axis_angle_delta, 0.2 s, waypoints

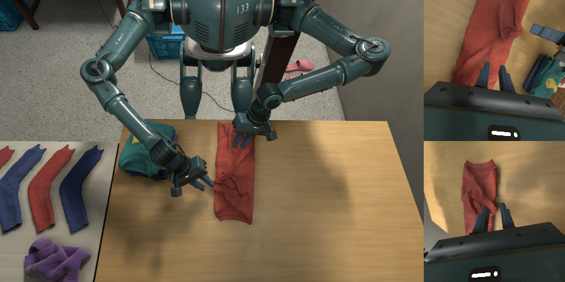R 592 -48 55, 21 56 -80, 27 -82 -51, 25. L 462 65 95, 31 -31 -90, 9 -93 36, 21. Base. Camera 817 -42 859, -43 2 -90, 0 100 2

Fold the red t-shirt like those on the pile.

right position: -3.1 -1.0 3.1; rotation: -0.74 0.25 -0.62 3.3; gripper: 2.8
left position: -2.7 2.9 0.6; rotation: 0.83 0.04 -0.56 3.5; gripper: 3.0
base: 0.0 0.1 0.0
